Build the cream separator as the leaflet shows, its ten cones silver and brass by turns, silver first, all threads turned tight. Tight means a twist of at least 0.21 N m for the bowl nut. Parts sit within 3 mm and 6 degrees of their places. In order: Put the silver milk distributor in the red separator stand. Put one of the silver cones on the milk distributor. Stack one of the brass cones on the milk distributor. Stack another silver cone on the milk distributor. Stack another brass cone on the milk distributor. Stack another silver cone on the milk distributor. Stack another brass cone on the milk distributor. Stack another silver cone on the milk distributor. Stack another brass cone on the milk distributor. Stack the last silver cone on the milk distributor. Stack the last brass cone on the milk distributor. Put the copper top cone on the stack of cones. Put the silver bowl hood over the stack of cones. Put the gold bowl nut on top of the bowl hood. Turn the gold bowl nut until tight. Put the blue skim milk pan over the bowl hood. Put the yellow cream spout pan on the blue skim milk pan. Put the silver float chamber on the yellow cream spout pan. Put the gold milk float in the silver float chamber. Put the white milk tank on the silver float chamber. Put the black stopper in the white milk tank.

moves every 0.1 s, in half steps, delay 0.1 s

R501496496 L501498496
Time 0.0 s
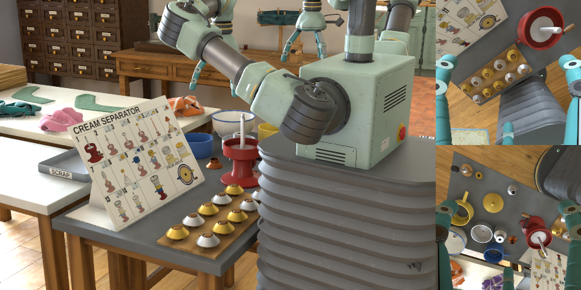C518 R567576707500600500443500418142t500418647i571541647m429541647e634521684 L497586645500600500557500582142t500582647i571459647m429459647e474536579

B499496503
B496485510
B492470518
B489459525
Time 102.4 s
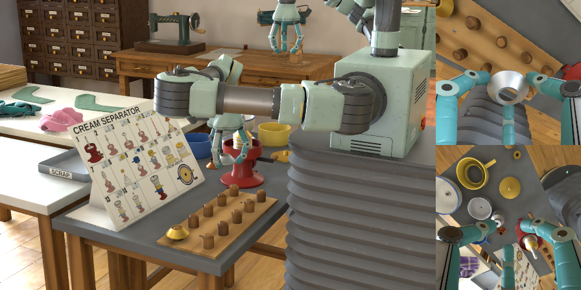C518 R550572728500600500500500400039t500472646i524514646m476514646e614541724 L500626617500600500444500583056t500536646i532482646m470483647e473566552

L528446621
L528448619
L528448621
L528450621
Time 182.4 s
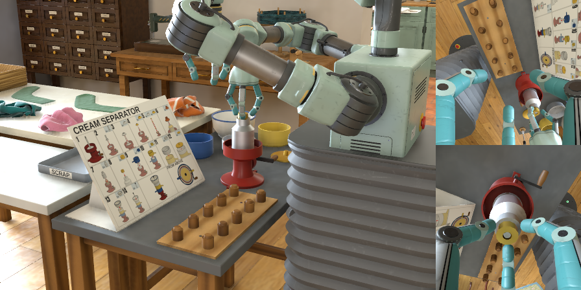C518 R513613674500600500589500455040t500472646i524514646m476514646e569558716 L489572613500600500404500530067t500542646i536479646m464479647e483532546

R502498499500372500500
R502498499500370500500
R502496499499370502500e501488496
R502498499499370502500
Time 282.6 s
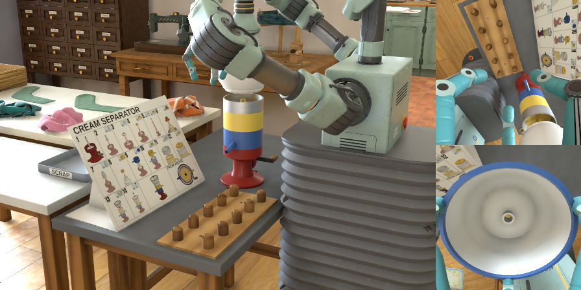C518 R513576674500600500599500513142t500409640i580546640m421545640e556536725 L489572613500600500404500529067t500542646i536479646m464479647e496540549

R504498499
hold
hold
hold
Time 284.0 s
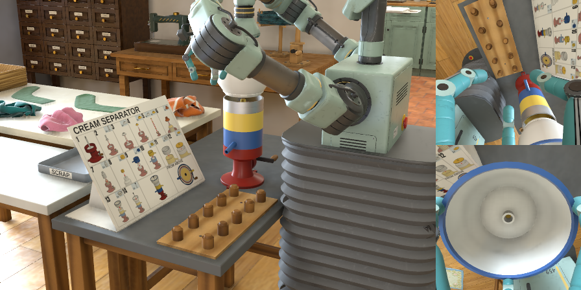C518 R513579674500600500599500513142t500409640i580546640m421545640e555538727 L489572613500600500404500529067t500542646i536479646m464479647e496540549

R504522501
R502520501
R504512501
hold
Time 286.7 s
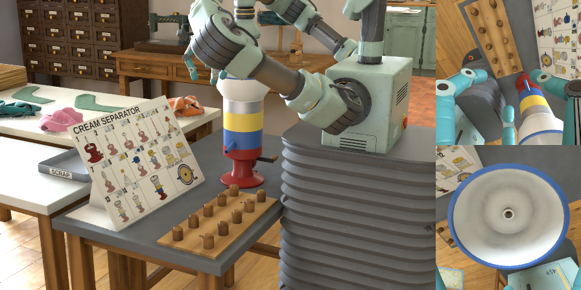C518 R513578674500600500599500513142t500392628i594555630m405555630e556537726 L489572613500600500404500529067t500542646i536479646m464479647e496540549

hold
hold
R504484507t500509508i492495506m508496505
R508472515t500512510i489493508m511494507
R516468533t500511509i489494508
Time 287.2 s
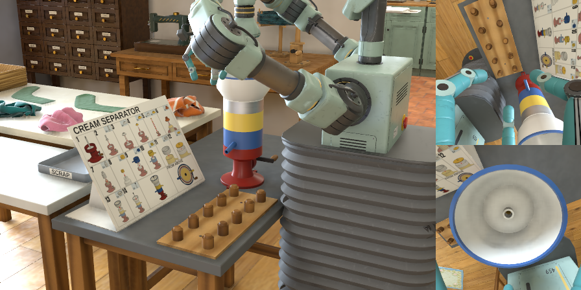C518 R513576675500600500599500513142t500399634i589551634m412551634e557536726 L489572613500600500404500529067t500542646i536479646m464479647e496540549

R523476552t500513509i491495507m509494507
R535492578t500512508i489494508m510494508e545508558
R545510595t500511507i489494508m510494508e554522577
R557526604t500509505i489494506m510494507e564534587
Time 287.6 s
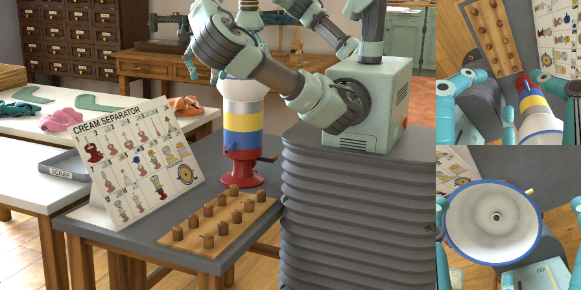C518 R518574686500600500599500513142t500413644i577544643m422545642e564536735 L489572613500600500404500529067t500542646i536479646m464479647e496540549

R563536606t500508503i490494504m510494505
R568546603t500507502i490494502m510494503
R571552600t500506500i489493501m509495501
R574556596t500504500i489494500m511494500
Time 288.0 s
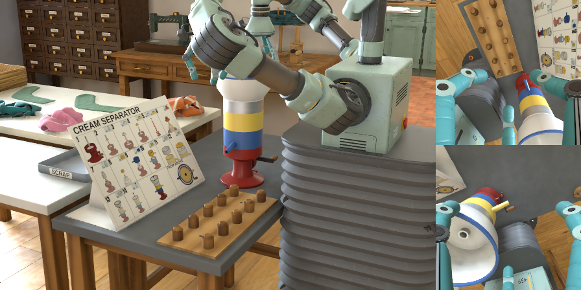C518 R529582704500600500599500513136t500422647i564537647m434538647e578543750 L489572613500600500404500529067t500542646i536479646m464479647e496540549

R577558591t500505500i490494500m510494500
R578560587t500509500i490495500m510494500
R581562584t500509500i490494500m510494500
R582562580t500509500i490494500m510494500
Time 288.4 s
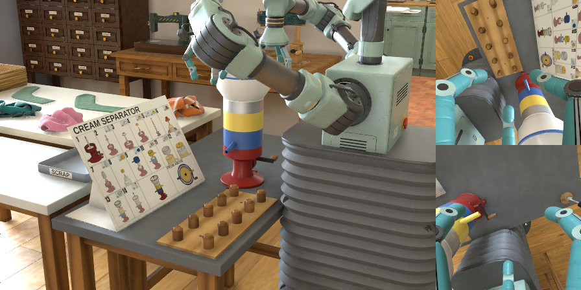C518 R543593719500600500599500513111t500432647i552530647m446531647e595553762 L489572613500600500404500529067t500542646i536479646m464479647e496540549

R585564577t500508500i490494500m510494500
R586566573t500508500i490494500m510494500
R589568569t500509500i490494500m510494500
R590568567t500509500i490494500m510494500
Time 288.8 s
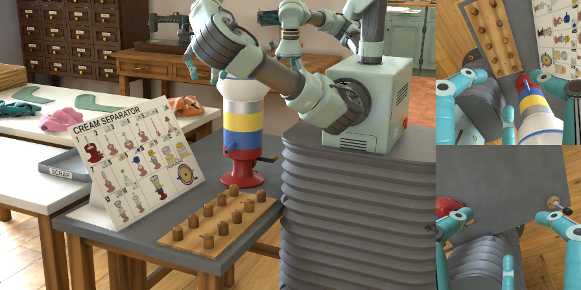C518 R557604732500600500599500513086t500442647i540523647m458524647e615563768 L489572613500600500404500529067t500542646i536479646m464479647e496541549

R593568564t500510500i490494500m510494500
R594568558t500509500i489494500m511494500
R595570554t500510500i489494500m511494500
R596570551t500511500i495497500m510494500
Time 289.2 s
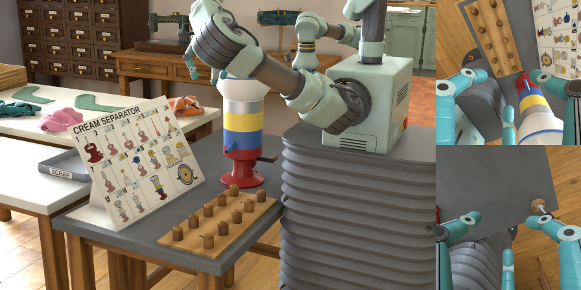C518 R574617743500600500599500513060t500453647i528516647m470517647e637575768 L489572614500600500404500529067t500542646i536479646m464479647e496541549

R597570547t500512500i495497500m505497500
R591566539t500513500m504498500
R581560530t500513500
R561548520t500503498i494497498m506497498
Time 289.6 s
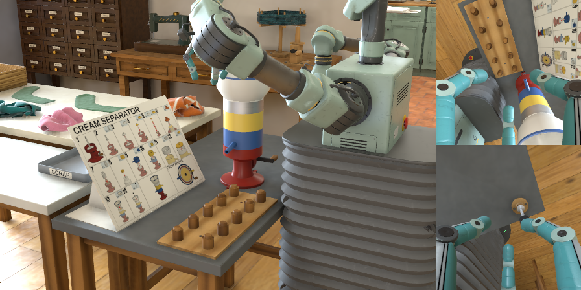C518 R589629750500600500599500513042t500468647i524514647m476514647e657586762 L489572614500600500404500529067t500542646i536479646m464479647e496541549

R542534513t500504500i499500500m501500500
R521518506t500502500
hold
R502500499t500502500
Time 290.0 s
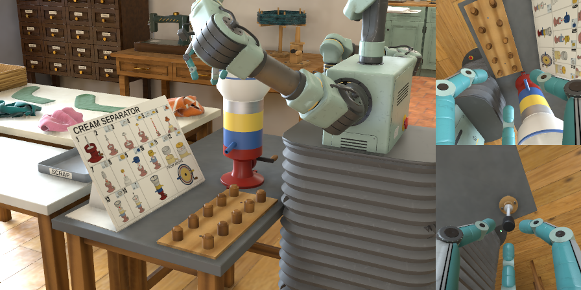C518 R595634752500600500599500513037t500472647i522513647m477514647e663589759 L489572614500600500404500529067t500542646i536479646m464479647e496541549

Ri501500500m499500500
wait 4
R499496496
hold
R499496496
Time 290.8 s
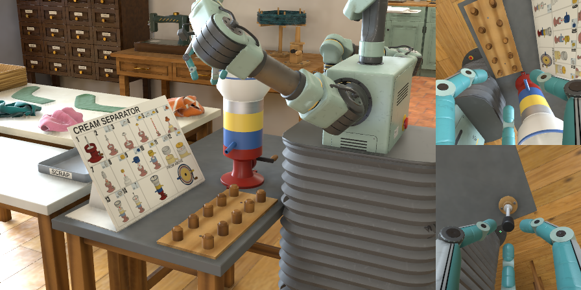C518 R595634752500600500599500513038t500473647i523513647m477514647e663589759 L489572614500600500404500529067t500542646i536479646m464479647e496540549

hold
hold
R501512498
R501526498
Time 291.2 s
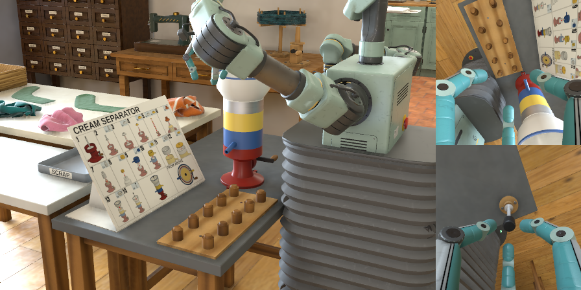C518 R594634752500600500599500513038t500473647i523513647m477514647e663589759 L489572614500600500404500529067t500542646i536479646m464479647e496540549

R502536499
R502534499
R502522499
R501510498
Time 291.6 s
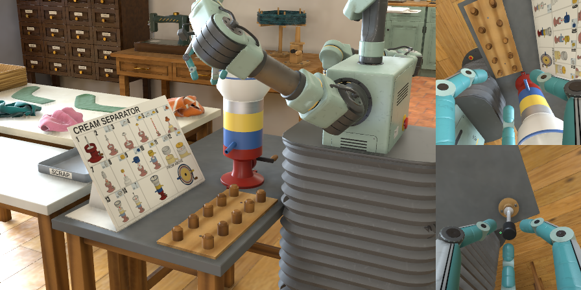C518 R595640752500600500599500513038t500473647i523513647m477514647e664590758 L489572614500600500404500529067t500542646i536479646m464479647e496540549

hold
R501498498
hold
hold
Rt500506500i495497500m505497500
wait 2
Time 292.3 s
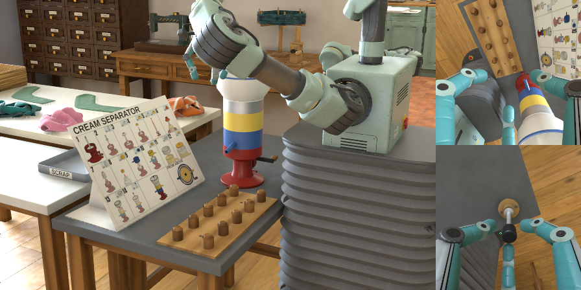C518 R594641752500600500599500513034t500476647i522512647m478513647e664590758 L489572614500600500404500529067t500542646i536479646m464479647e496540549

Rt500506500i495497500m505497500
Rt500505500i495497500m505497500
Rt500505500i495497500m505497500
Rt500506500i495497500m505497500
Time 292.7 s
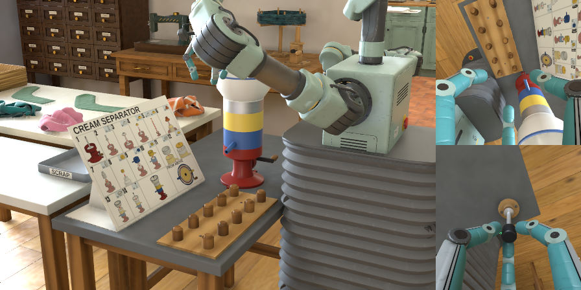C518 R594641752500600500599500513020t500482647i516509647m484509647e664590758 L489572614500600500404500529067t500542646i536479646m464479647e496540549

Rt500501499i498499499m502499499
Rt500509496i489494494m511494494
Rt500516491i479488486m521488486
Rt500521488i473485481m527485481
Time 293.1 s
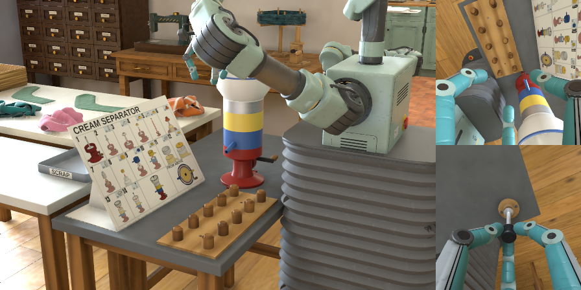C518 R594641752500600500599500513016t500485646i514508646m486508646e664590758 L489572614500600500404500529067t500542646i536479646m464479647e496540549

Ri474485482m526485482
R501488498
R501474498
R497454495
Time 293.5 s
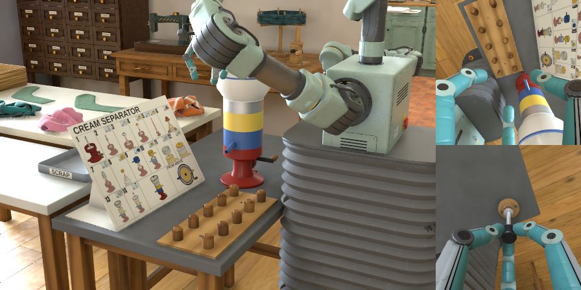C518 R594639752500600500599500513015t500485646i514508646m486508646e664590758 L489572614500600500404500529067t500542646i536479646m464479647e496540549

R494440490
R483424479
R468410465
R453398452
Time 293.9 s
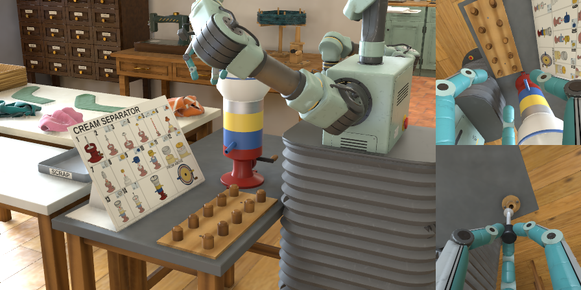C518 R592628749500600500599500513015t500485646i514508646m486508646e659586761 L489572614500600500404500529067t500542646i536479646m464479647e496540549

R445394444
R440394438e393422529
R437396433
R438398432
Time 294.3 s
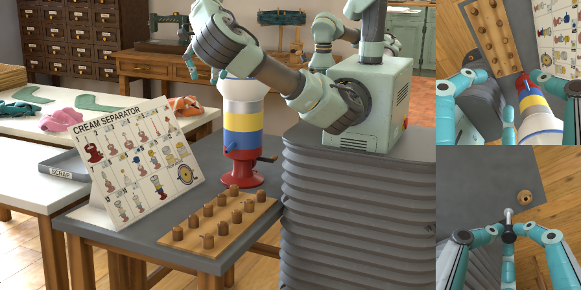C518 R581610739500600500599500513015t500485646i514508646m486508646e641574767 L489572614500600500404500529067t500542646i536479646m464479647e496540549

R436400431
R434402430
R430404429
R430406428
